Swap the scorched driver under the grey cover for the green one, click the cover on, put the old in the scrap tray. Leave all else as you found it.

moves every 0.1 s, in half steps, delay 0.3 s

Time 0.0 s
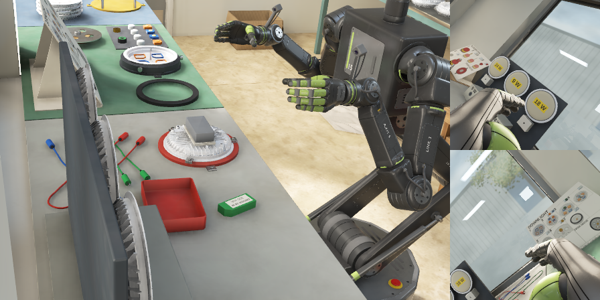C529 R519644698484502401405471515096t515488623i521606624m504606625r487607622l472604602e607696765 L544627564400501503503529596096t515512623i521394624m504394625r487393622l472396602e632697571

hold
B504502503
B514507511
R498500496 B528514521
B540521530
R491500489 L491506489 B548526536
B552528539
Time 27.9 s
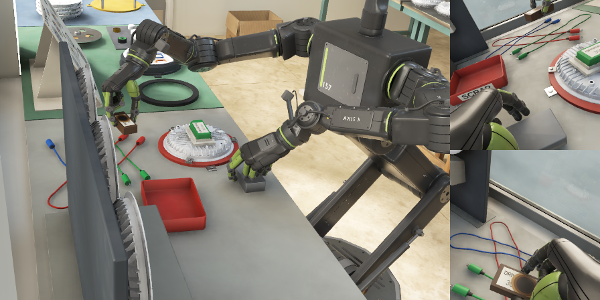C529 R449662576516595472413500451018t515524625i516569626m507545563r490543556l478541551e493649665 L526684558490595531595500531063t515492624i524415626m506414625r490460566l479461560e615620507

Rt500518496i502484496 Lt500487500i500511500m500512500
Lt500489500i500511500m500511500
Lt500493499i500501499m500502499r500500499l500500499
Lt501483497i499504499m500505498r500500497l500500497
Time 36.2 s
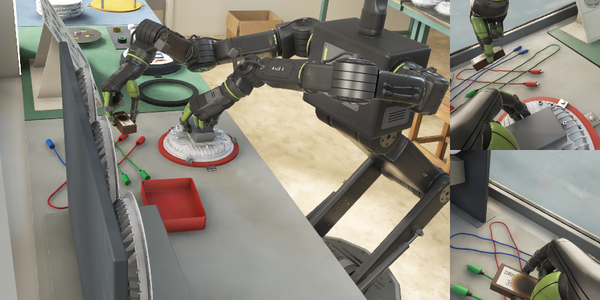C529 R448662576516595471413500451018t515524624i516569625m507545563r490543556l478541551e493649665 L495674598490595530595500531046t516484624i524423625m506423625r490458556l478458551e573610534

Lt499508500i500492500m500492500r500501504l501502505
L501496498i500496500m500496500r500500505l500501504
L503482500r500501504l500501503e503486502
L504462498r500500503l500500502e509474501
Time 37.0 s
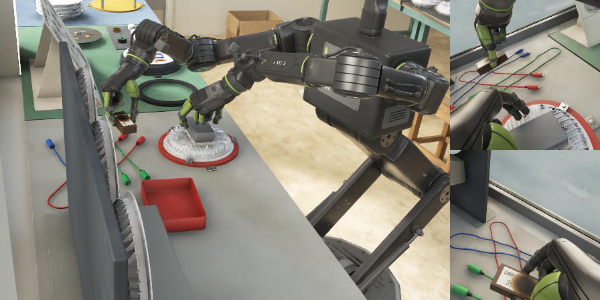C529 R448662576516595471413500451018t515524624i516569625m507545563r490543556l478541551e493648665 L495669597490595530595500531067t515495624i524413626m506413625r490459563l478460557e574607534

R537488451503510520500 L563458407471484516500r500501501l501500501e571460465
R550488433504512525500 L564464406476484513500m500499500r500501501l501500501e577472461
R559488417504514522500 L564470403483484507500r500501501e581482459
R564490410501516516500 L562474402488484504500e584492457
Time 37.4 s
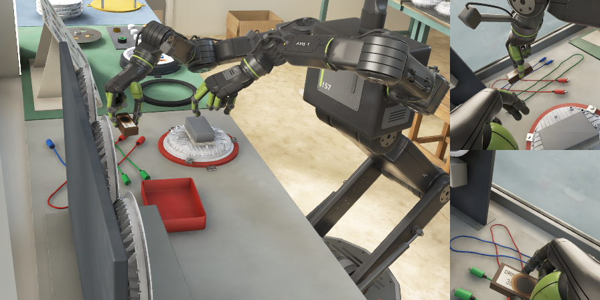C529 R451662572510595472412495454018t516524625i516569625m507545563r490543556l478541551e493649663 L503655584479597513592514538066t515494624i524413626m506413625r490459565l478460559e584596531

R564492406497514508500 L562476399491486499500e589502458
R561496406496512499500 L561480401496486492500e591508462
R561502406495512489500 L559484400498486489500e589514468
R561504411496512485500 L557486403496486488500e584518471
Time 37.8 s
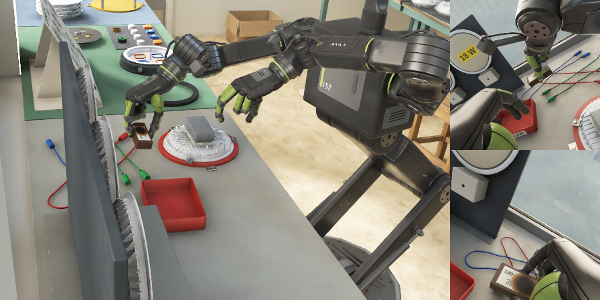C529 R463660554493596473409483463018t516523625i516569625m507545563r490543556l478541551e496647649 L517649562474596499586524546066t515494624i524413626m506412625r490460566l479460559e602591522

R555506419496510482500e547466423 L556490410491486499500e582526475
R546506432494506481500e541456438 L553494422485488511500e579534478
R532504452494504484500e530460458 L539498445485492514500
R521502471498504489500e525472471 L525498469489494512500
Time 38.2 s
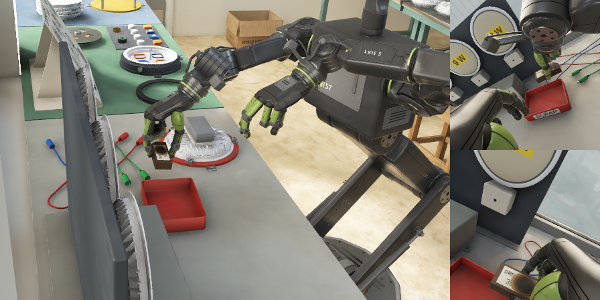C529 R478661532500596471404492472018t516523625i516569625m507545563r490543556l478541551e508642626 L531646538480598493581521555066t515494624i524413626m506412625r490460566l479460559e626596513

R509498487499502494500e516484482 L510498485493496507500
Rt500515497i501486497e505494493
R500494503t500510498i501491498l500501499
Rt500509498i501493498l500501500
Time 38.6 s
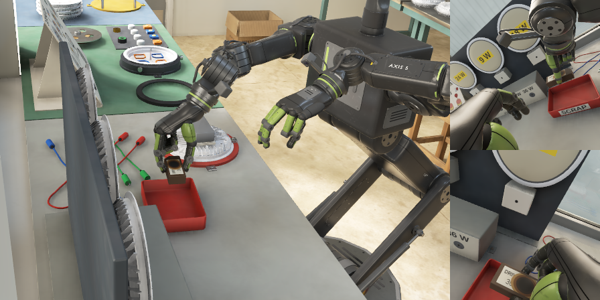C529 R483663524508595469403500475018t516523625i516569625m507545563r490543556l478541551e513635620 L538646529472595484576532557066t515494624i524413626m506412625r490460566l479460559e635600511

Ri501492498m500500501r500499501l500500501
hold
R500496503 L501498506
R499496504
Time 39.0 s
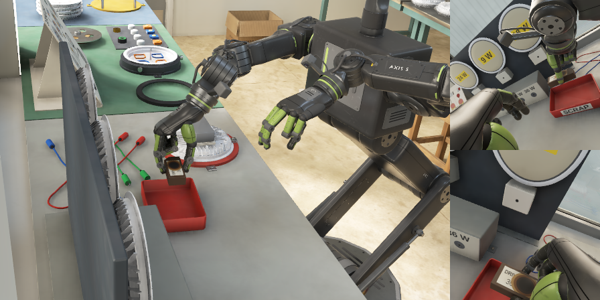C529 R483662524508595469403500475019t516523625i515570625m507545563r490543556l478542551e513635620 L537646528472595484576532557066t515494624i524413626m506412625r490460566l479460559e636601511

hold
hold
hold
R503514502
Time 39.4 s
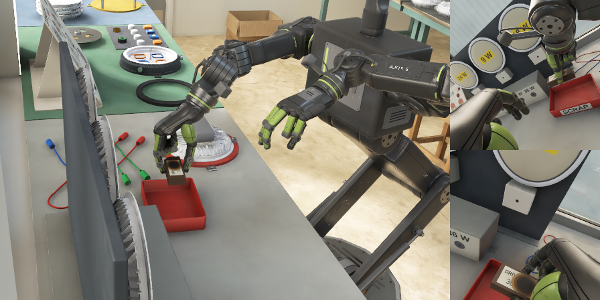C529 R483662524508595469403500475019t516523625i515570625m507545564r490542557l478542552e513635620 L537646529472595484576532557066t515494624i524413626m506412625r490460566l479460559e636601511

R504534501e498510503
R506556499t499508498m500500501e494506508
R506568499t499509498i501490498e494506508
R503570502t500511498i502489498m500500499e495510507
R500560503t501513497i502487497l501500499e499508502
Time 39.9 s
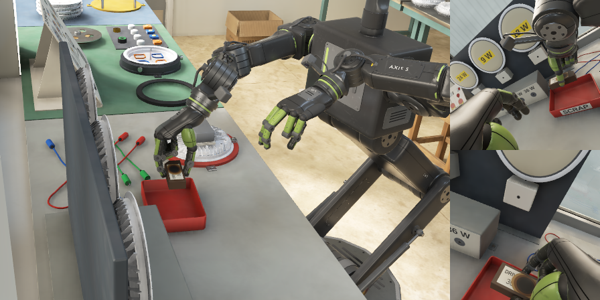C529 R484668523508595469403500475019t516523625i515570625m507545564r490542557l478542552e512636621 L537646529472595484576532557066t515494624i524413626m506412625r490460566l479460559e636601511

R500544503t501514497i502486497r500501499e502510501
R500530503t501511498i501489498e503512500
R500514503t500504499i500496499r499500500l500500501
Rt500499500i500501500m500500501r500499501
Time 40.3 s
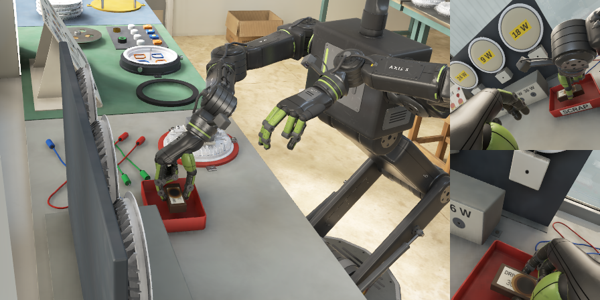C529 R484681523508595469403500475019t515523624i515569625m507545563r490542557l478542552e511638622 L537646529472595484576532557066t515494624i524413626m506412625r490460566l479460559e636601511

R502500504t500497500i500503500
Rt500495500i500505500
Rt500494500i500506500m500499505r500499504l500499501
Rt500496500m500499507l501498505
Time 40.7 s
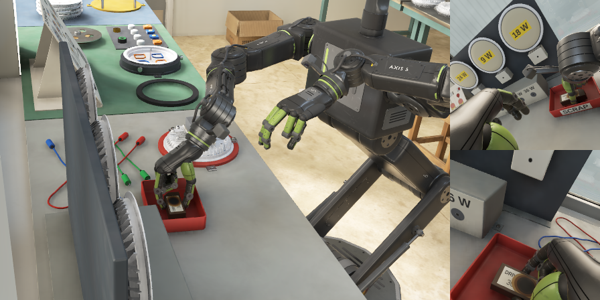C529 R484685523508595469403500475021t515522624i515571625m507545563r490542557l478542552e511639622 L538646529472595484576532557066t515494624i524413626m506412625r490460566l479460559e636601511

Ri500502500m500499507l500499504
Rm500500505r500500502l500500503
Rm500500503r500500502l500500502
Rm500500502
